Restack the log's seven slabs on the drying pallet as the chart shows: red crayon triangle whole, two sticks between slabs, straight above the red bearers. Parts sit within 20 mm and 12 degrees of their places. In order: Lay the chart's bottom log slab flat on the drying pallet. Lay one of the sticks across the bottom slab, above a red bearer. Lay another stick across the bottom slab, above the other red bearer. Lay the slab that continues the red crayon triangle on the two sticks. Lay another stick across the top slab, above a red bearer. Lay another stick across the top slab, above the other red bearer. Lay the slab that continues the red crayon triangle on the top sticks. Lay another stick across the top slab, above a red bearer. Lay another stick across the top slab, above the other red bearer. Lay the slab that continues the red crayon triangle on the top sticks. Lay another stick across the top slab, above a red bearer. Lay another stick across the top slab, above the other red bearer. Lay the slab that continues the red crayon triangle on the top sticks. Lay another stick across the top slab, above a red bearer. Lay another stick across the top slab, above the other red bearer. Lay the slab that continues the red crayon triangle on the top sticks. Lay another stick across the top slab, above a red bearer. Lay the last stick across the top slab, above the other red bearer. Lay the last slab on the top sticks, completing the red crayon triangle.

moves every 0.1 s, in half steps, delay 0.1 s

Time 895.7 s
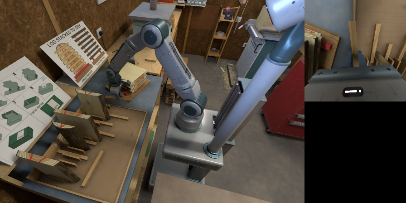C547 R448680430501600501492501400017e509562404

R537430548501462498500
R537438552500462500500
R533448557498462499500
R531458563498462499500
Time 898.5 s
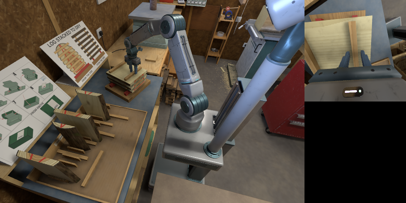C547 R470666480500600500582500443034e526565427

R479438468501514498500
R458440441501524496500
R443454421501530496500
R438466415500532497500
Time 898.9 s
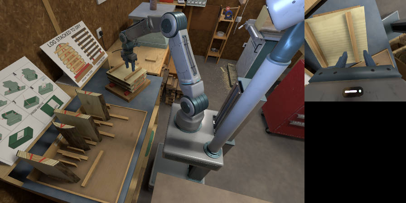C547 R462654469502600500572499431050e524561419

R438472410498530496500
R438476408498528496500
R436478406500528497500
R437478405498530499500
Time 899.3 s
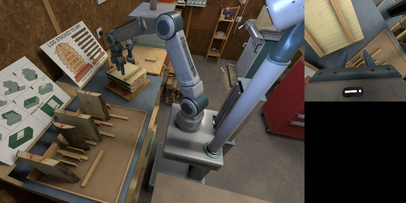C547 R448649450504600499555497417050e518559410

R437480405498530499500
R439482406500528500500
R438484403500528500500
R441484403500528500500
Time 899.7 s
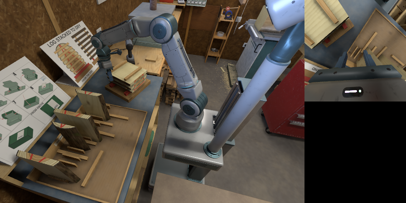C547 R435645429504600498536496407050e512560403

R441484403500528500500
R441486403499528502500e470512474
R442488401499528502500
R444488402502528501500
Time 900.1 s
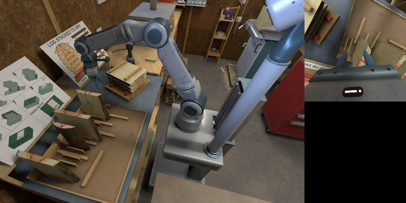C547 R422642408503600497516496401050e505562396

R444492399502528501500
R445494398502528501500
R448498400502528501500
R447500402503528502500
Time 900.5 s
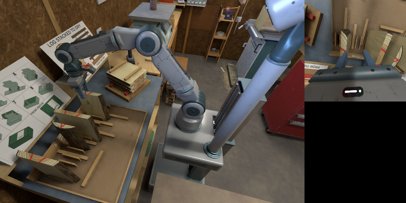C547 R410640387502600498495498400050e496567387

R452506408503526502500
R460512418503522502500
R471512441502516501500
R480510459502512501500
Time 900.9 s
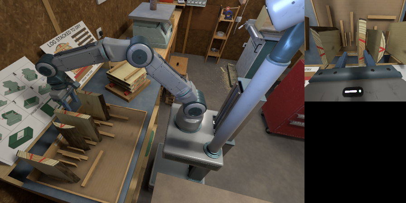C547 R402642369501600500479500402050e488573378

R489504480
hold
hold
R502500501
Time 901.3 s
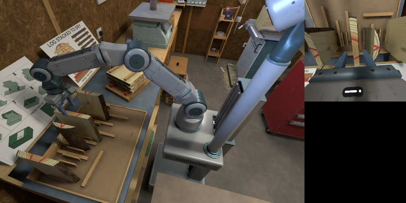C547 R400643367500600500476500403050e487575376

R500504500
R503514500
R504524498
R504528498
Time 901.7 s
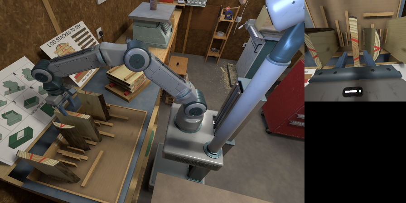C547 R401646367500600500476500403050e487575376

R501526498
R500524500
R502524501
R502524501
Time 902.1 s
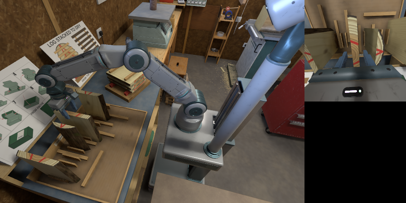C547 R401651366500600500476500403050e486575376

R500524500
R500526500
R500524500
R500524500
